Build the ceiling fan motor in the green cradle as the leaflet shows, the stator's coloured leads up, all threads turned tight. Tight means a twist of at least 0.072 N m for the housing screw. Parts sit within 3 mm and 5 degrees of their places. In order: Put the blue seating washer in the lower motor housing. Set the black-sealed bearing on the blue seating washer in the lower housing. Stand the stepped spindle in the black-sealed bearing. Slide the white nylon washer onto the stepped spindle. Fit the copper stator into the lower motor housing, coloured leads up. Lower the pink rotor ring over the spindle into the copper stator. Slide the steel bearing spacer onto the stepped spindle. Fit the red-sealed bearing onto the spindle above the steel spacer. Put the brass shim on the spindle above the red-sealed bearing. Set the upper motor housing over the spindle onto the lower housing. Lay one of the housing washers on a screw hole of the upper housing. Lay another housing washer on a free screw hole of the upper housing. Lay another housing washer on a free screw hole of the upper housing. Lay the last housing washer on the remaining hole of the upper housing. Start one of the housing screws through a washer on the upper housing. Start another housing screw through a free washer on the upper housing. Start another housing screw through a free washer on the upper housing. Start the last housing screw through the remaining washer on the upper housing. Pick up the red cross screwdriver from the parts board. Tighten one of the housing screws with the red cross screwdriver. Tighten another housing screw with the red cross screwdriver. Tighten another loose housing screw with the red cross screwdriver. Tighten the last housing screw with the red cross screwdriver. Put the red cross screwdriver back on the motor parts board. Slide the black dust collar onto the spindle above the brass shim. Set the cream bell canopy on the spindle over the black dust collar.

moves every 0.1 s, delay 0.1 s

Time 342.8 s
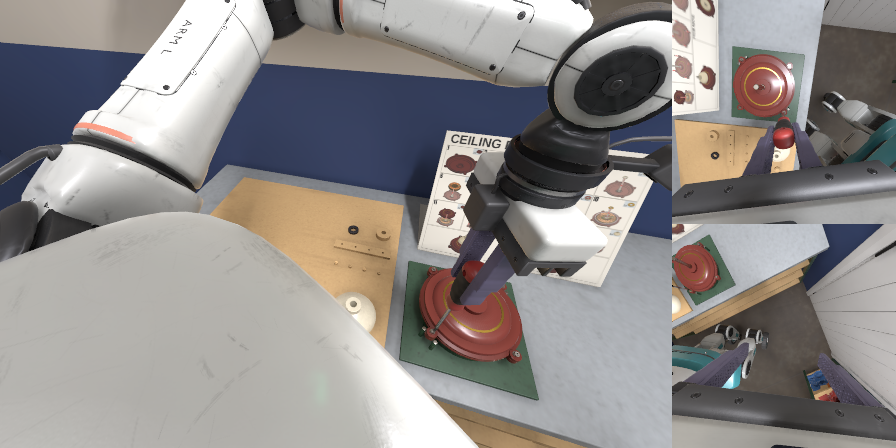C545 R599529191500600500565500424128e563487130 L544580295501600499478500402031e482504337 E549546

L498505501501554501500e503513505
L499505502501553501500e504513504
L499505502501553501500e504513504
L499504502502553501500e504512504
L499504502502553501500e504511503
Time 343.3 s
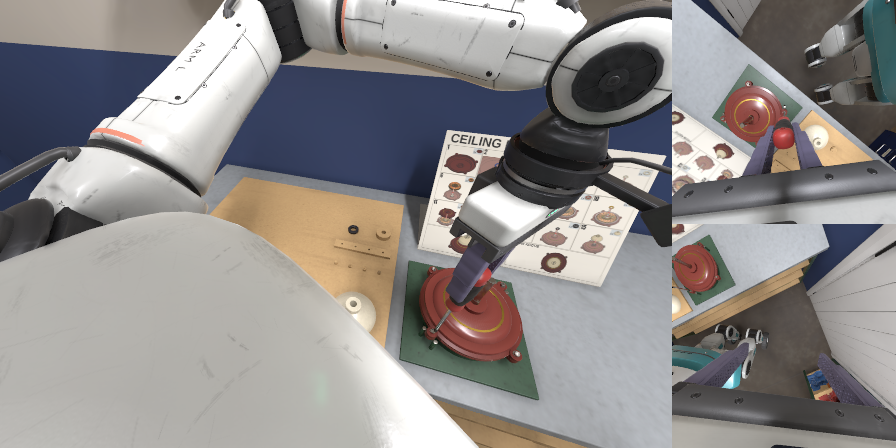C545 R599529191500600500565500424128e563486130 L544580295501600499406500466031e483510340 E549546

L499504502502554500500e503511503
L500503501501554500500e503510503
L500501501500552500500
L499501501500552500500
L499501501501553500500e502509502
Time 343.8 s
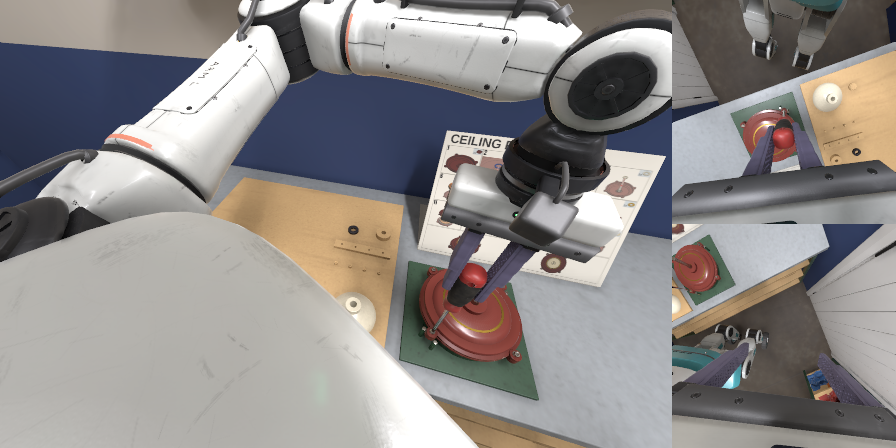C545 R599529191500600500565500424128e563487130 L544581295501600499421501562031e484516342 E549546

L499501501501552500500
L500501501501552500500e502507501
L500501501501552501500
L500501501501552501500
L499501501501548500500e501506501
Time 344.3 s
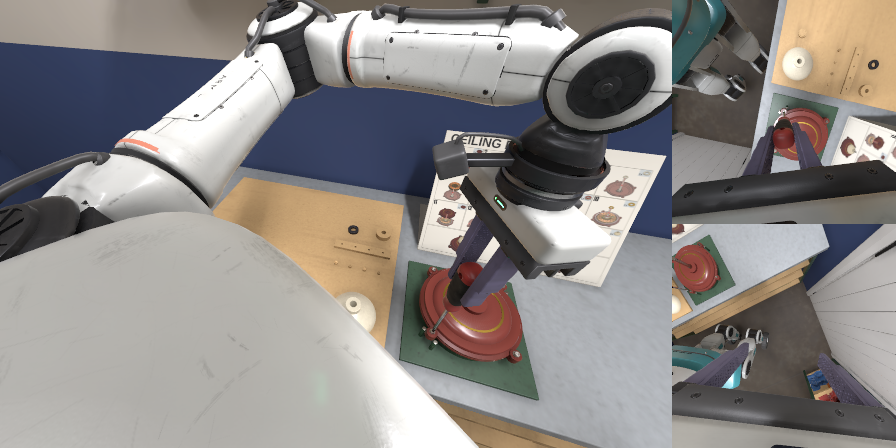C545 R599529191500600500565500424128e563487130 L544581295500600499510501599031e485521342 E549546

L499501501501530500500
hold
hold
hold
L500498501
L500496501501496501500
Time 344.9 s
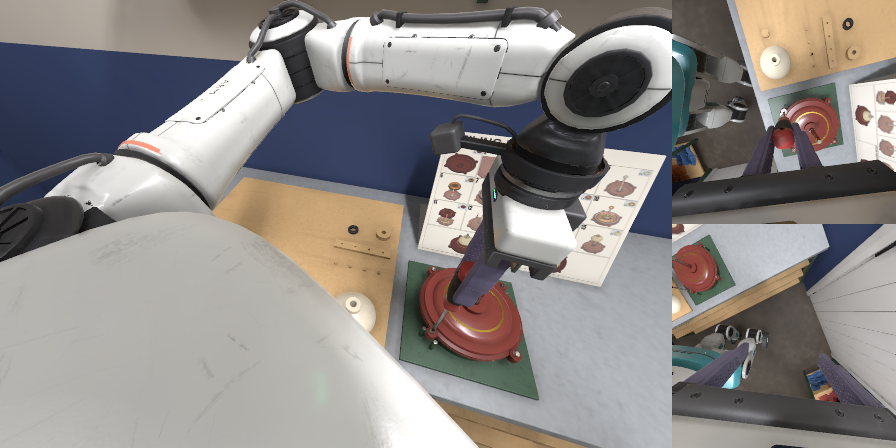C545 R599529191500600500565500424128e563486130 L544581295501600499536501593031e485522343 E549546

L500496501501478501500
L500498500501459500500
L500499499500450499500e497491499
L500500500500448500500
L500500500500448500500e498490498
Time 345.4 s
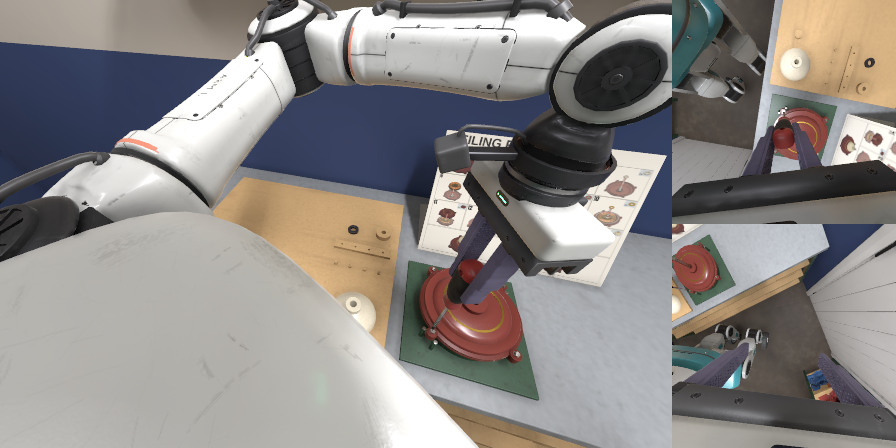C545 R599529191500600500565500424128e563486130 L544580295500600500474500596031e485518342 E549546

L500500499500448500500
L500499500500448500500e497490498
L500499500500448500500
L500500500500448500500e497490498
L500500500500448500500
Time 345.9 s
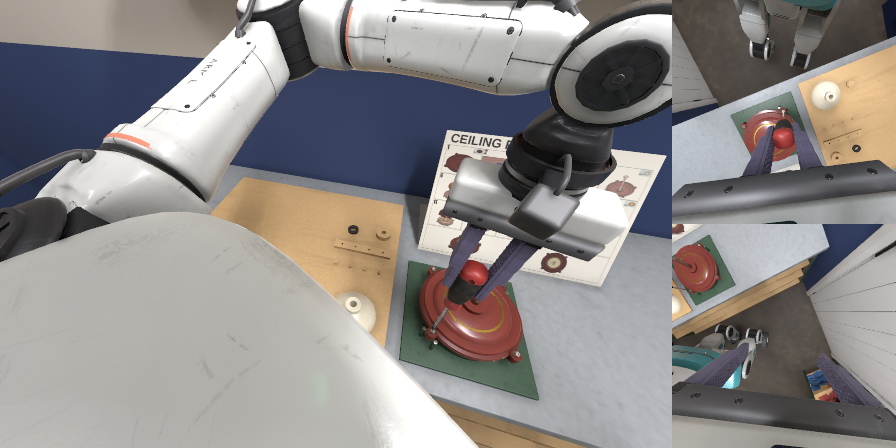C545 R599529191500600500565500424128e563486130 L544579295500600500404500529031e484512340 E549546

L500499500500448500500e497489497
L500500500500448500500
L500500500500448500500e498489496
L500500500500448500500
L500499500500448500500e498488495
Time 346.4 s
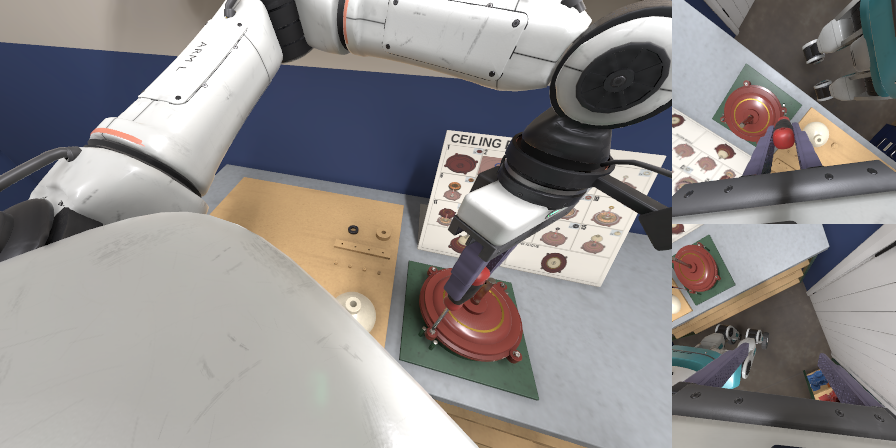C545 R599529191500600500565500424128e563486130 L544580295500600500424500435031e483507338 E549546

L500499500500448500500
L500500500500448500500e497488495
L500500500500448500500
L500499500500449500500e497487494
L500500500500449500500
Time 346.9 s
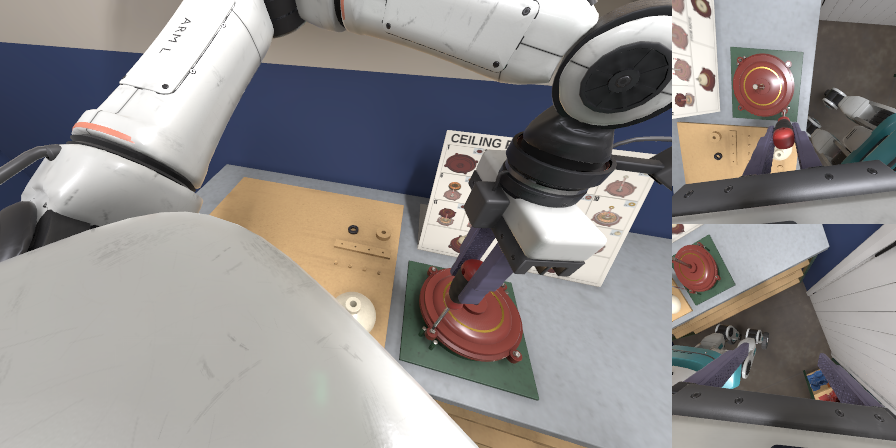C545 R599529191500600500565500424128e563486130 L544580295500600500514500401031e481500335 E549546

L500500500500448500500e497486492
L500500500500448500500
L500499500500448499500
L500500500500452499500e498486491
L499503500500470500500
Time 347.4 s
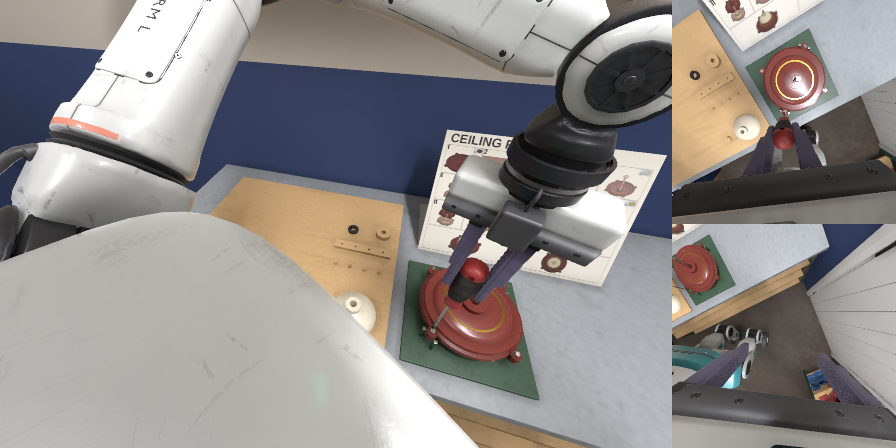C545 R599528191500600500565500424128e563486130 L544579296500600500591500458031e480492331 E549546

L500505500500494500500
L500505500499522500500
L500505500499543500500e502514509
L500505500499552500500e502516510
L499505500500554500500e502517510
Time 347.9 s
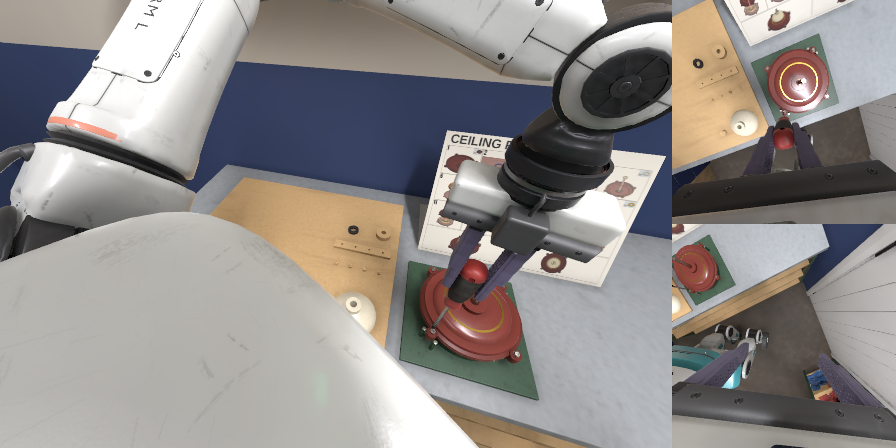C545 R599529191500600500565500424128e563487130 L544580296500600500577500436031e481496333 E549546

L499505500500554501500e503516509
L499505500499554501500e503516509
L499505500500555501500e503516508
L498505500500555501500e503515507
L498505501500554501500e503515506
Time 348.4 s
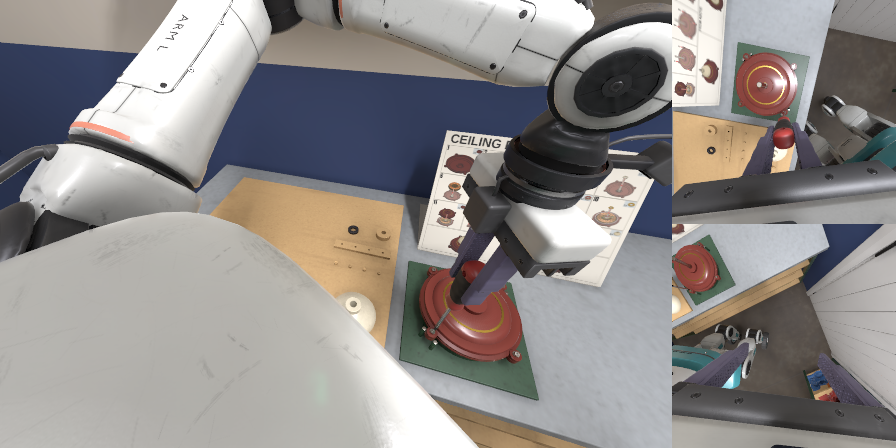C545 R599529191500600500565500424128e563486130 L544580295501600500485500401031e482503337 E549546

L498504501500554502500e504514506
L498504501501554502500e505514505
L498504501501554501500e504513504
L499504501501555501500e503513504
L499504501501555501500e504511503
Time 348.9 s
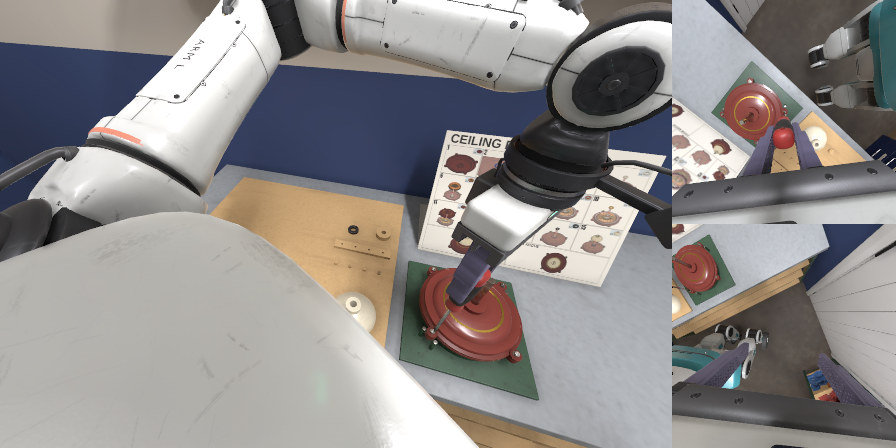C545 R599529191500600500565500424128e563487130 L544580295501600499408501461031e483510340 E549546

L499504502501554501500e504511503
L499504502501554501500e504512503
L499504502501554500500e502511503
L499504502501551500500e503510502
L499503501501532500500
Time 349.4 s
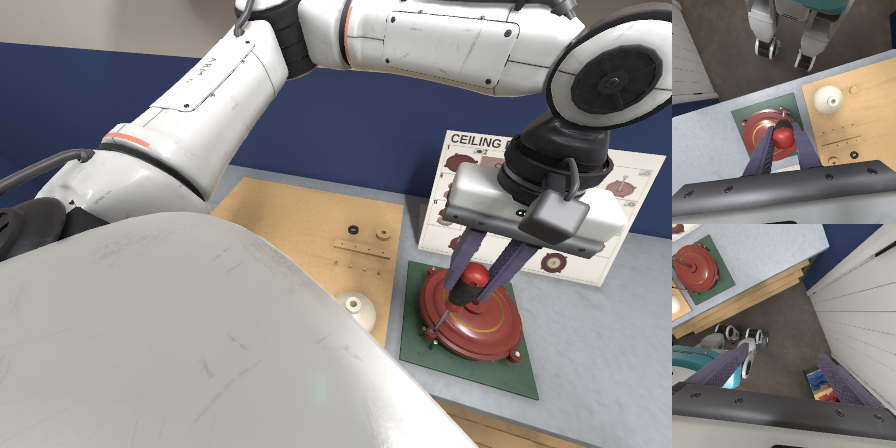C545 R599529191500600500565500424128e563486130 L544581295501600499418501558031e484515341 E549546

hold
hold
hold
L500502501500522501500
L500502501501544501500
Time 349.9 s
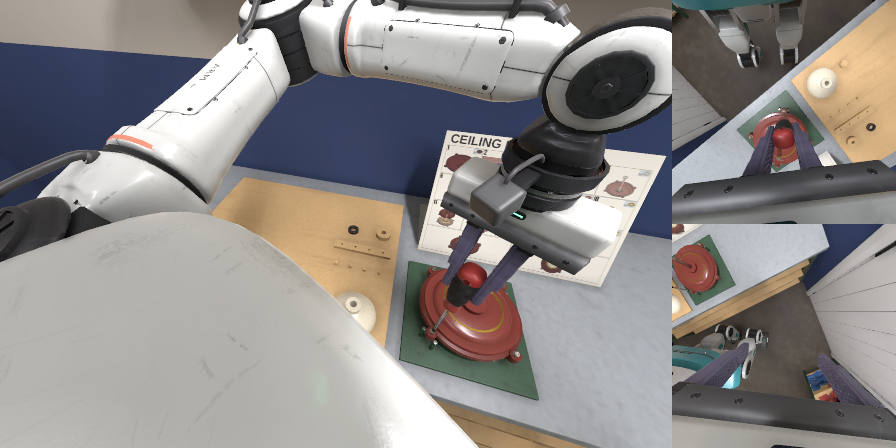C545 R599529191500600500565500424128e563487130 L544581295501600499433501575031e484517342 E549546

L499502501501551500500e502508501
L499502501501548500500
L499502501501530500500
L500502502500511501500
hold
